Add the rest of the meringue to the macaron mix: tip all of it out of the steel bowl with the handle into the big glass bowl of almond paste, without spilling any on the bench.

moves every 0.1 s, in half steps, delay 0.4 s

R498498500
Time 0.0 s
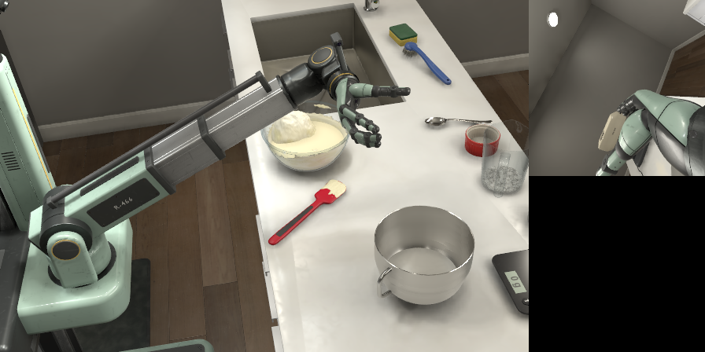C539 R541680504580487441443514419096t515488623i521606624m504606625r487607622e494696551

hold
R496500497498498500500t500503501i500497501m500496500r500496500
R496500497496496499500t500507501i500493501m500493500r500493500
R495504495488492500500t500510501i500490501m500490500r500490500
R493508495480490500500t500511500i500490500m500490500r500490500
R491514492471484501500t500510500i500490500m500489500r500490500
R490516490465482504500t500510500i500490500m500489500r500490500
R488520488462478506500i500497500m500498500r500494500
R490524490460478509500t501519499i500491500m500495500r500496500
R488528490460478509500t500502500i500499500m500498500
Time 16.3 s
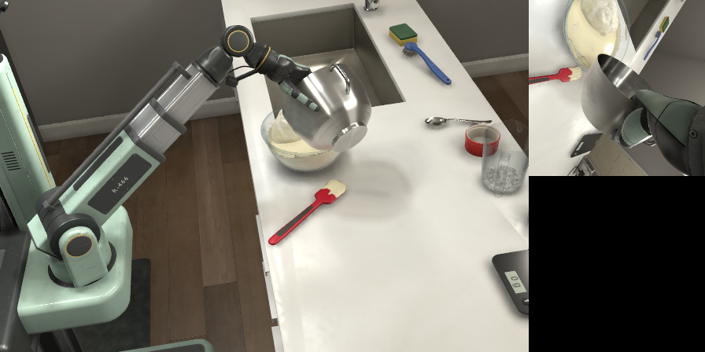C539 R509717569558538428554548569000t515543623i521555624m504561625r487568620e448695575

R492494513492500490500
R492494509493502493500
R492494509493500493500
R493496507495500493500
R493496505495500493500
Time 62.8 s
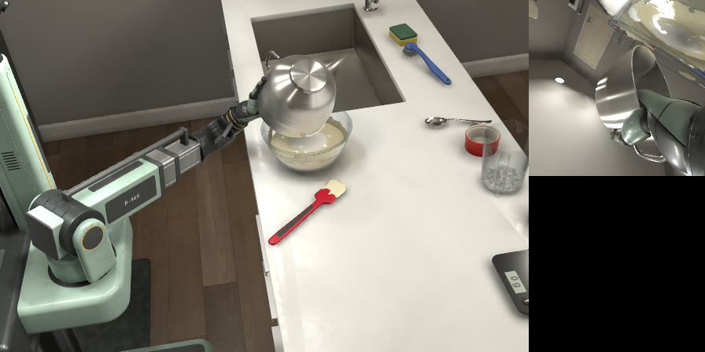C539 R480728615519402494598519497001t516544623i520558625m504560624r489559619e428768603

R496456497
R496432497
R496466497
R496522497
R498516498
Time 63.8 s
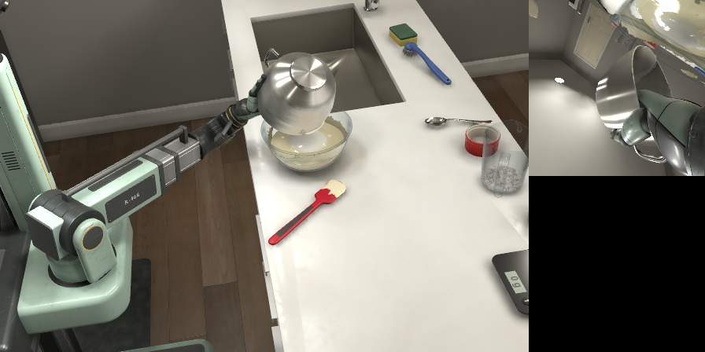C539 R480724615519402494598519497001t516544623i520558625m504560624r489558619e428765603

R496474497t499527485r499499500
R497518495
R498512498
R498468498
R496474497
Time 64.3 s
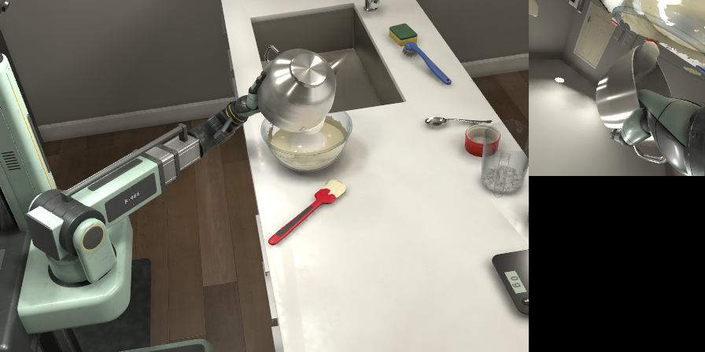C539 R480721615519402493598519497001t516544623i520558625m504560624r488559619e428763603

R496518497
R500512498
R498468498
R497474495
R497520495
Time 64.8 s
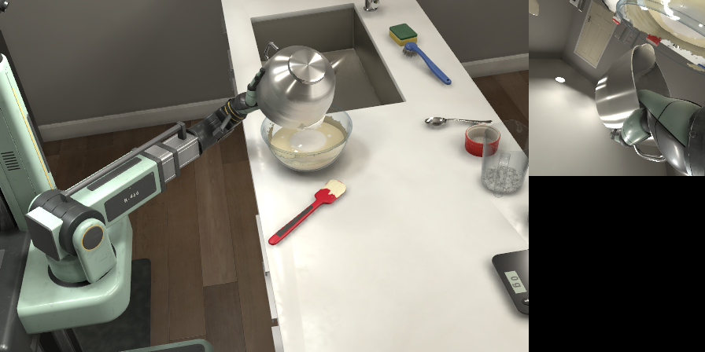C539 R480724615519402493598519497001t515543623i520558625m504560624r487559619e428765603

R498512498
R498468500
R496472497
R497518495m501491496r501497499
R498512498
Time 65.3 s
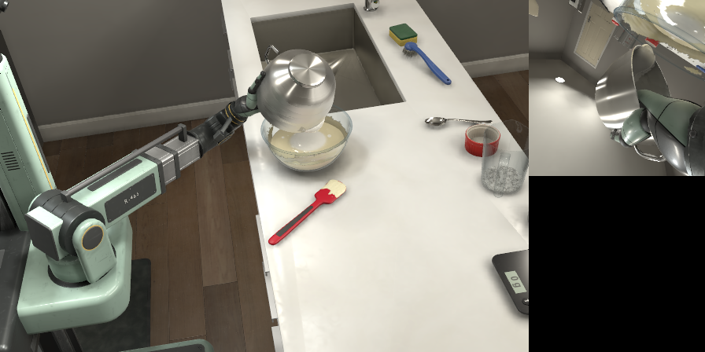C539 R480726615519402494598519497001t515544623i520558625m504560624r487559619e428767603

R498468498
R496474497
R497520495
R498514498
R498468498
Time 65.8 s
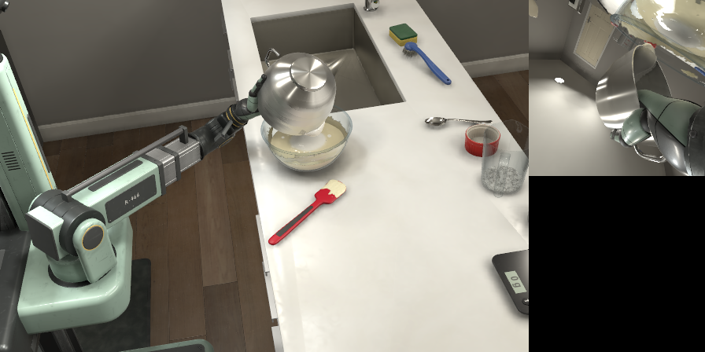C539 R480724615519402494598519497001t515544623i520558625m505560624r488559619e428765603

R496472497
R497518495
R498512498
R498468498
R496474497
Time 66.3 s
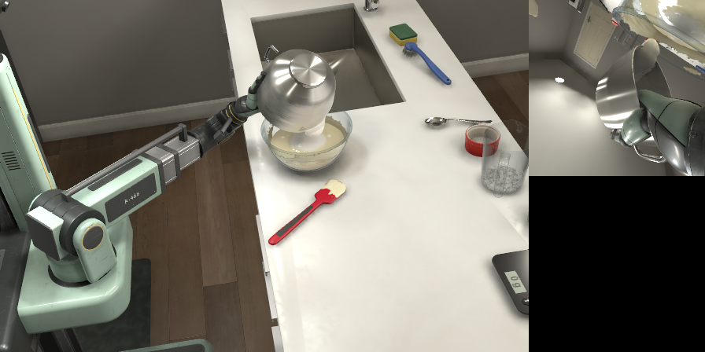C539 R480721615519402493598519497001t515543623i520558625m505560624r488559619e428763603

R496518497
R500514498
R498468498
R497474495
R497518495
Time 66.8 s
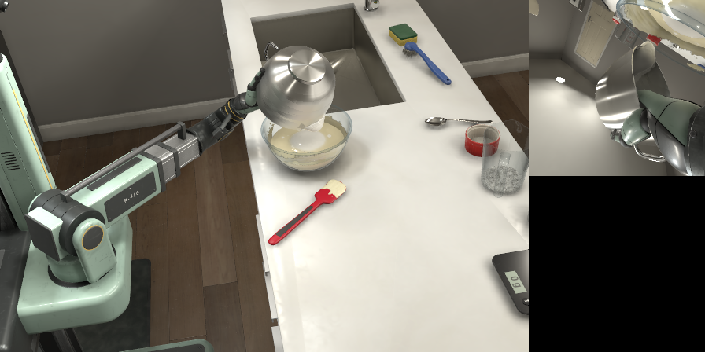C539 R480724615519402493598519497001t515543623i520558625m505560624r488559619e428765603

R498512498
R498466498
R496472497
R496518497
R500514500
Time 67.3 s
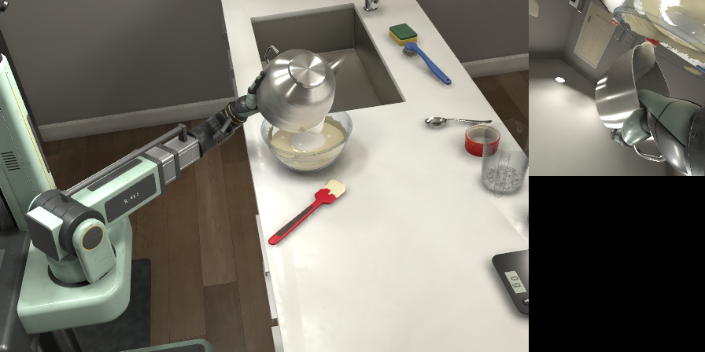C539 R480726615519402494598519497001t515543623i520558625m505560624r488559619e428767603

R498468498
R497474495
R495518495
R498514498
R498468498
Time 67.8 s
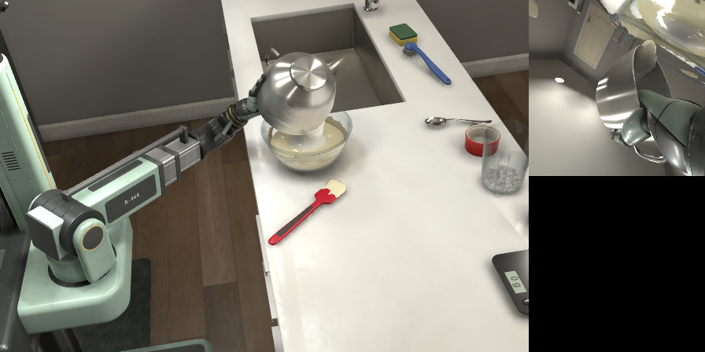C539 R480724616519402494598519497001t515543623i520558625m505560624r488559619e428765603

R496474497
R497518495
R500512498
R498468498
R496474497
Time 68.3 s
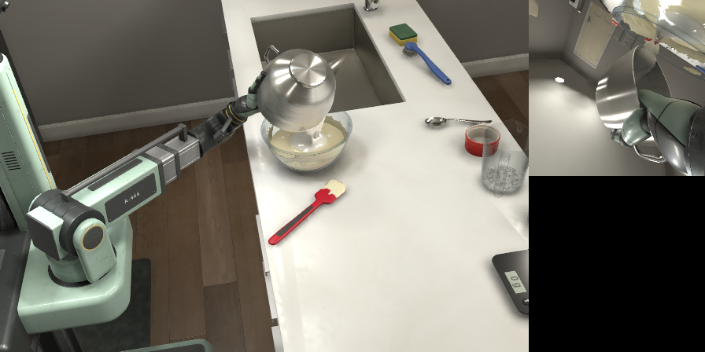C539 R480721615519402493598519497001t515543623i520558625m505560624r488559619e428763603

R496520497
R498512498m499493497
R498468498
R497472495
R497520495
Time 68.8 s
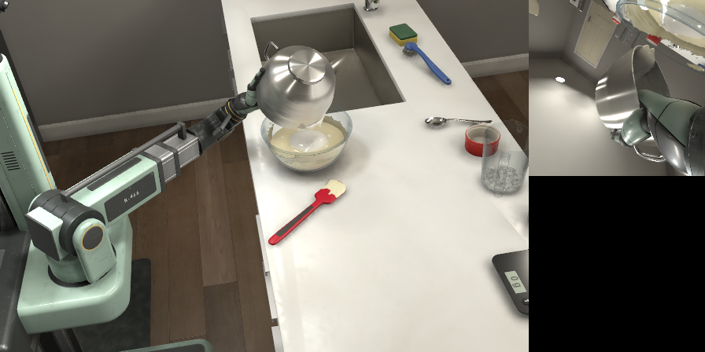C539 R480724615519402493598519497001t515543623i520558625m505560624r488559619e428765603

R500514498
R498468498
R496472497
R494518497
R498514498
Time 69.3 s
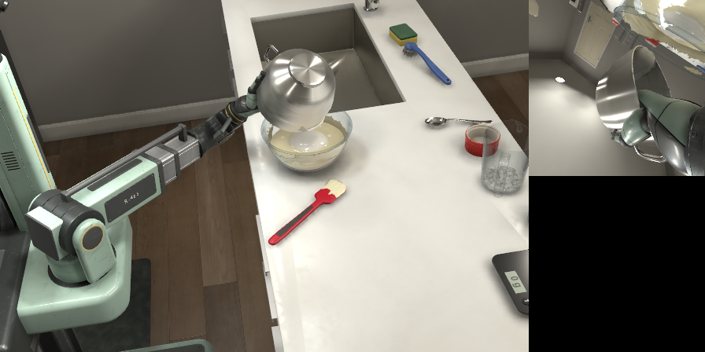C539 R480726615519402494598519497001t515544623i520558625m504560624r488559619e428767603

R498468498
R497474495
R497518495
R500514498
R500468500
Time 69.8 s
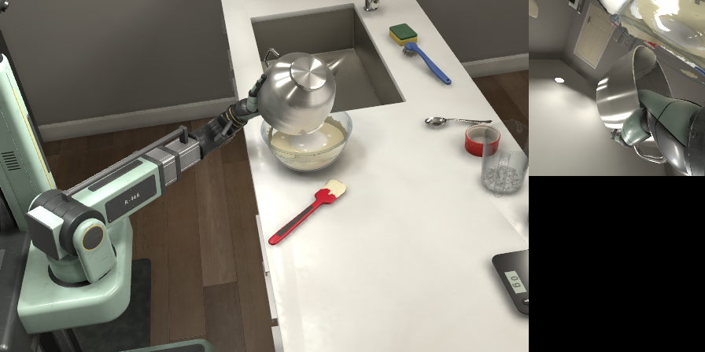C539 R480722615519402494598519497001t515543623i520558625m504560624r488559619e428765603

R496474497
R494518497
R498512498
R498466498
R497474495
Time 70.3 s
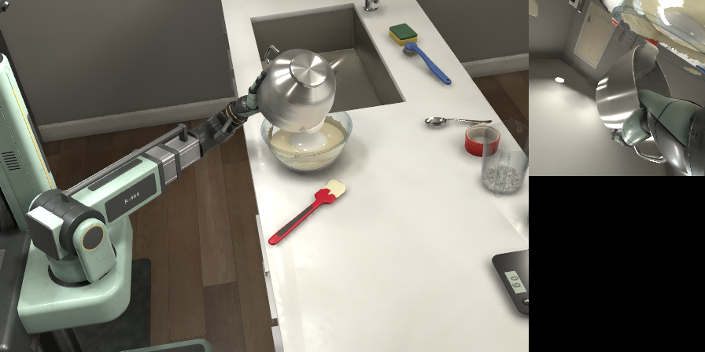C539 R480721615519402493598519497001t515543623i520558625m504560624r488559619e428763603

R497526495
R498550498
hold
R496496497
hold
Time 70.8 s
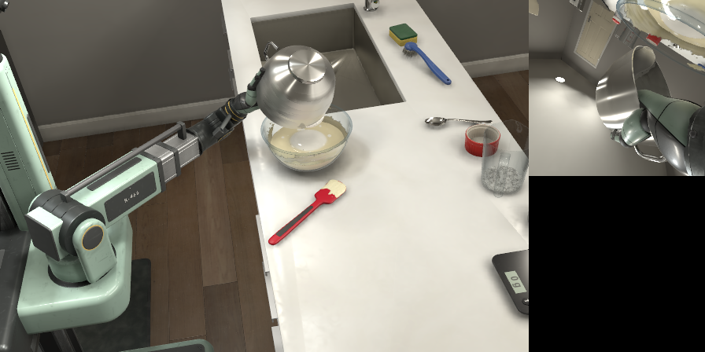C539 R480724615519402493598519497001t515543623i520558625m504560624r488559619e428765603

hold
hold
hold
hold
hold
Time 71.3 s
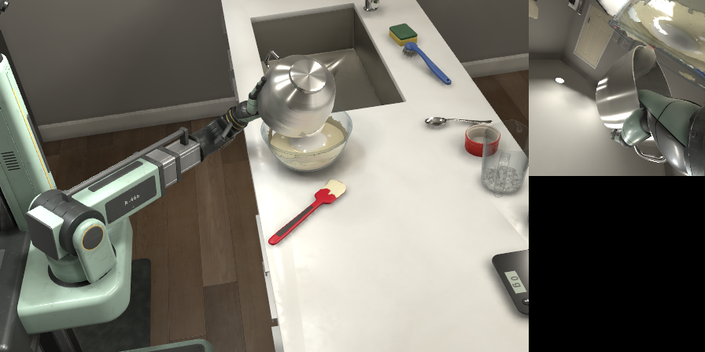C539 R480728615519402494598519497001t515543623i520558625m504560624r488559619e428768603

hold
hold
hold
hold
hold
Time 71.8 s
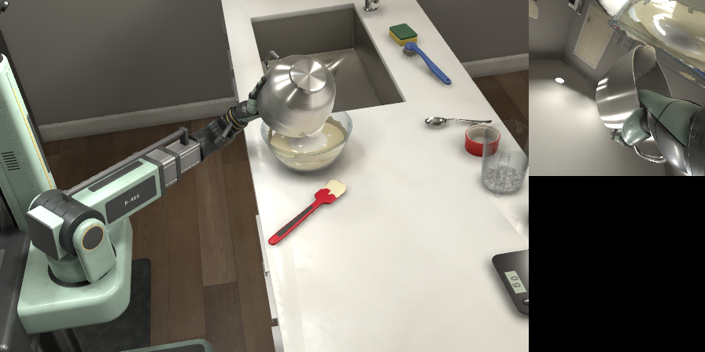C539 R480728615519402494598519497001t515543623i520558625m504560624r488559619e428768603

hold
hold
hold
hold
hold
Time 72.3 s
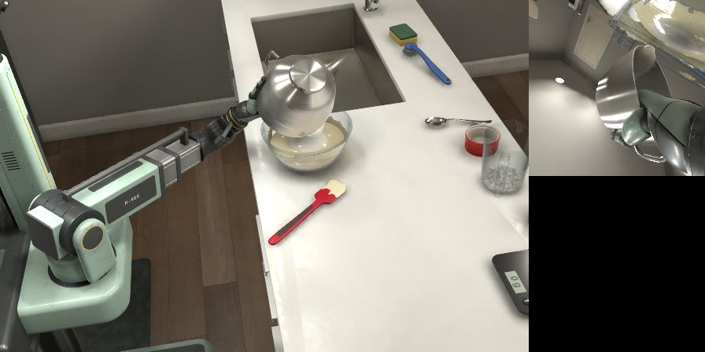C539 R480728615519402494598519497001t515543623i520558625m504560624r488559619e428768603

hold
hold
hold
hold
hold
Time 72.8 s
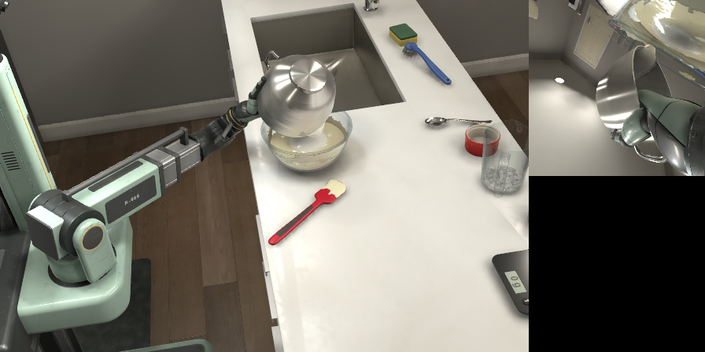C539 R480728615519402494598519497001t515543623i520558625m504560624r488559619e428768603

hold
hold
hold
hold
hold
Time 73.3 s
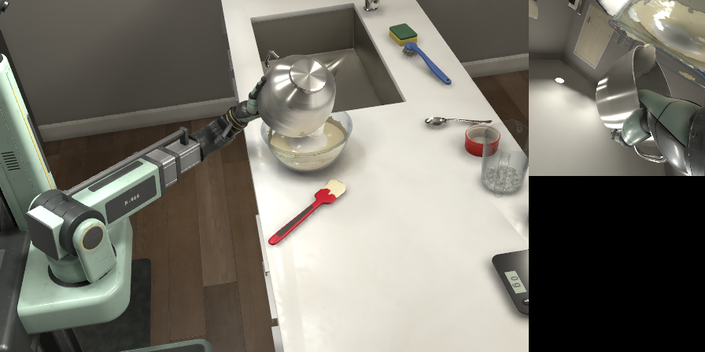C539 R480728615519402494598519497001t515543623i520558625m504560624r488559619e428768603

hold
hold
hold
hold
hold
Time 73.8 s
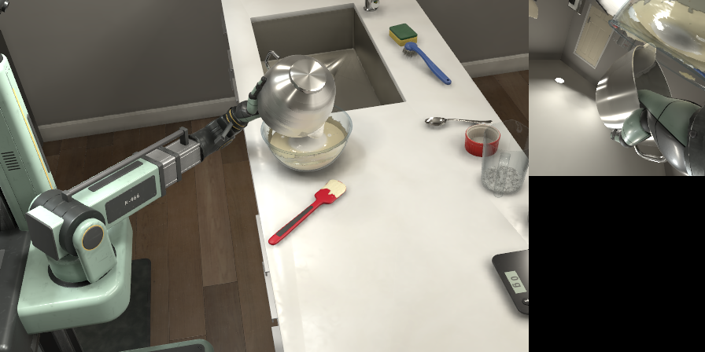C539 R480728615519402494598519497001t515543623i520558625m504560624r488559619e428768603

Rt500527486i500482492m501493498r499498499
hold
hold
hold
hold
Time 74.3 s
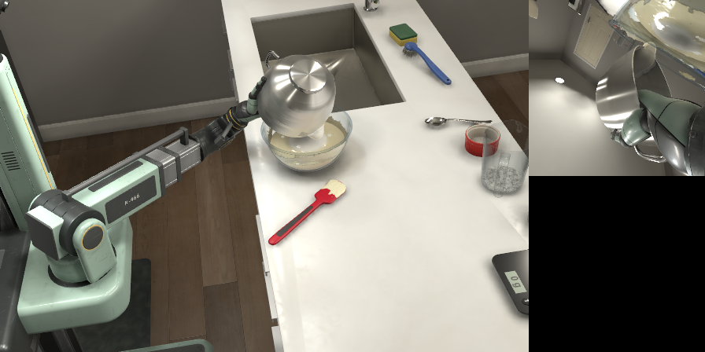C539 R480728615519402494598519497001t515543623i520558625m504560624r488559619e428768603

hold
hold
hold
hold
hold
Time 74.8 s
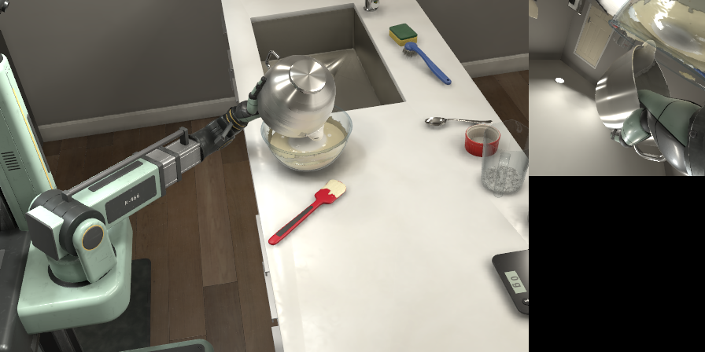C539 R480728615519402494598519497001t515543623i520558625m505560624r487559619e428768603

hold
hold
hold
hold
hold
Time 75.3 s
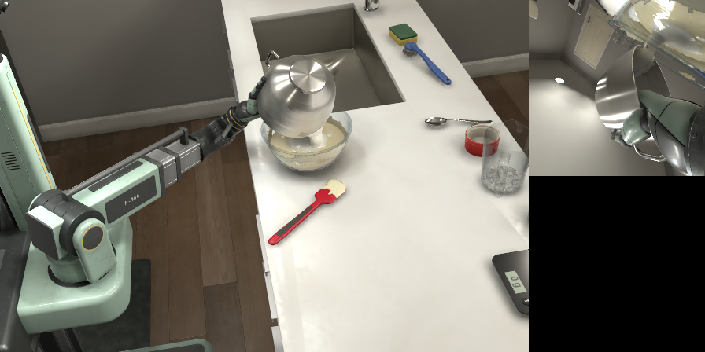C539 R480728615519402494598519497001t515543623i520558625m505560624r487559619e428768603

hold
hold
hold
hold
hold
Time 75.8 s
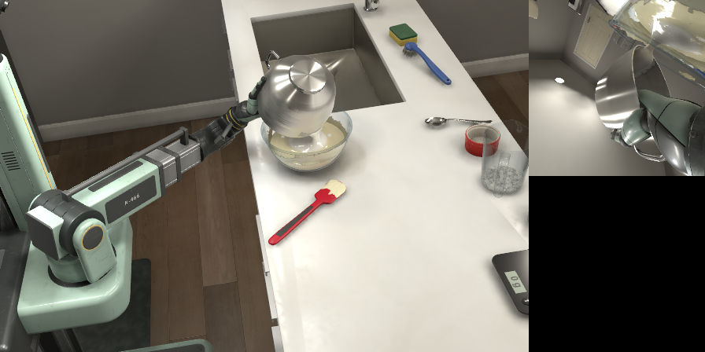C539 R480728615519402494598519497001t515543623i520558625m505560624r487559619e428768603

hold
hold
hold
hold
hold
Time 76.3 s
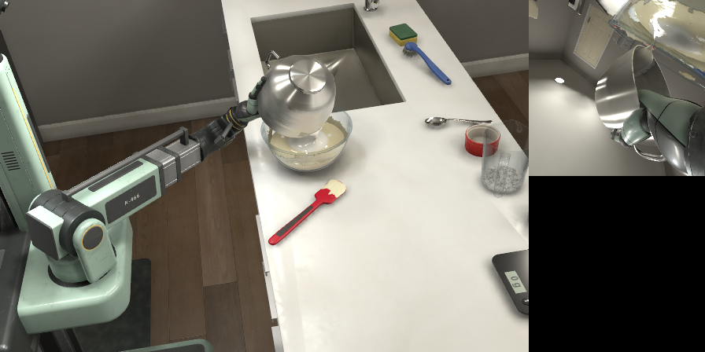C539 R480728615519402494598519497001t515543623i520558624m505560624r487559619e428768603

hold
hold
hold
hold
hold
